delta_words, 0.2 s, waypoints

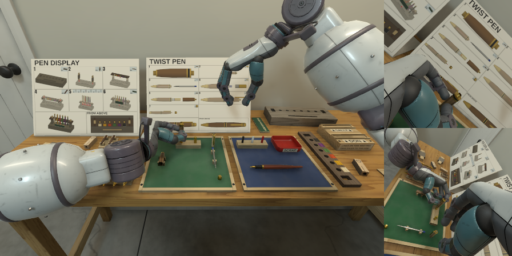R 136 221 510, 0 100 0, -97 0 26, 24, tips 21 36 153, 34 80 155, 9 80 154. L -35 358 541, 81 32 49, 54 -9 -84, 1, tips 24 -41 133, 27 -71 135, 8 -56 79. Base. Head 0 32. Camera 420, 0 53 84, 100 0 0

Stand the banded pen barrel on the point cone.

R right 0 cw 1 open 1t500499500i500500500m500500500 L left 2 down 2 away 2 tipaway 1 tipright 1 close 1t501495498i501505498m500500500 B500499500 E499503
